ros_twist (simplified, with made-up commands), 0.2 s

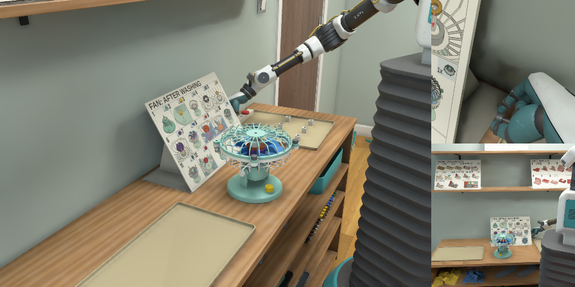R 364 -623 57, 45 36 -81, 65 -76 2, 4, tips 16 33 125, 16 60 126, 7 44 66, -10 42 59, -22 41 53. Base. Camera 1202 588 627, -50 -77 -41, -83 55 -2

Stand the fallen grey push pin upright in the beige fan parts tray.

twist: {linear: {x: -0.035, y: 0.010, z: -0.001}, angular: {x: -0.04, y: 0.06, z: -0.15}}
gripper: {position: 0.000}
thumb: {thumb_x: 0.000, thumb_y: 0.000, thumb_z: 0.000}
index: {index_x: 0.000, index_y: 0.000, index_z: 0.000}
middle: {middle_x: 0.000, middle_y: 0.000, middle_z: 0.000}
ring: {ring_x: 0.000, ring_y: 0.000, ring_z: 0.000}
little: {little_x: 0.000, little_y: 0.000, little_z: 0.000}
cmd_vel: {linear: {x: 0.000, y: 0.000}, angular: {z: 0.00}}
